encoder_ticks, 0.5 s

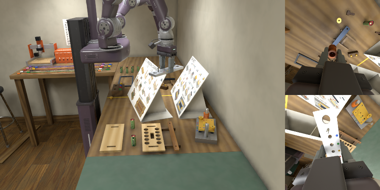R joints 21 12 31 113 1 24 -61, 352 -297 1162, 0 0 -100, 63 -78 0, 50. L joints 32 40 32 87 0 21 -6, 397 399 1040, 0 0 -100, 43 -90 0, 29. Torso joints 945. Base. Camera 225 -1408 1488, 0 92 -39, 100 -1 -3
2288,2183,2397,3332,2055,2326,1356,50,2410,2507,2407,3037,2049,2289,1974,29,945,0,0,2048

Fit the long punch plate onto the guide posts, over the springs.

2288,2181,2397,3334,2056,2327,1356,38,2411,2507,2407,3037,2049,2289,1974,18,945,8,-150,2047
